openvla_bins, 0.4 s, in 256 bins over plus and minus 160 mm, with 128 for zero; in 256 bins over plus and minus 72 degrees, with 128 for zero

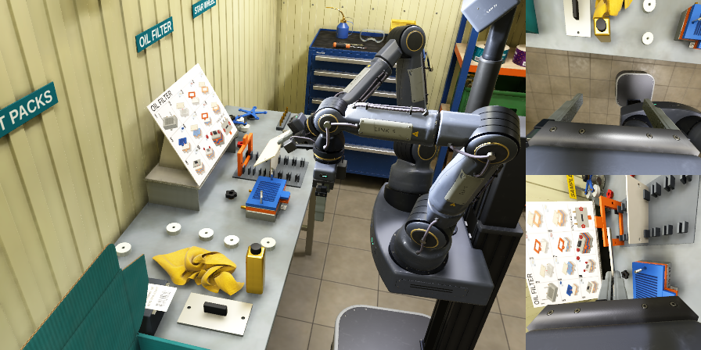R 65 -108 1500, -71 34 61, 60 74 30, 3. L 144 63 1073, -1 84 54, 24 -52 82, 110. Base. Camera 918, 2 -84 -54

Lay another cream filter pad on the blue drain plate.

125 167 113 132 108 148 0 128 128 128 128 128 128 255 128 128 128
